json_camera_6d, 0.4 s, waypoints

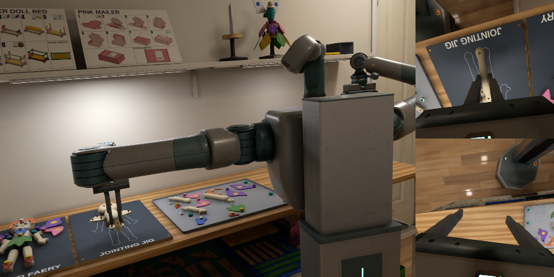R 664 -74 1503, 8 98 18, -98 11 -18, 128. L -346 303 1290, 8 98 18, -94 14 -33, 21. Base. Camera 1356, -8 -98 -18
{"right": {"position": [0.664, -0.074, 1.503], "rotation": [0.192, 0.158, -0.968, -0.978, 0.107, -0.177], "gripper": 0.128}, "left": {"position": [-0.346, 0.303, 1.290], "rotation": [0.344, 0.138, -0.929, -0.935, 0.137, -0.326], "gripper": 0.021}, "base": [0.000, 0.000, 0.000]}

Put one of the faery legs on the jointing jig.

{"right": {"position": [0.664, -0.074, 1.503], "rotation": [0.192, 0.158, -0.969, -0.978, 0.106, -0.177], "gripper": 0.128}, "left": {"position": [-0.357, 0.326, 1.289], "rotation": [0.335, 0.145, -0.931, -0.939, 0.131, -0.318], "gripper": 0.020}, "base": [0.000, 0.000, 0.000]}
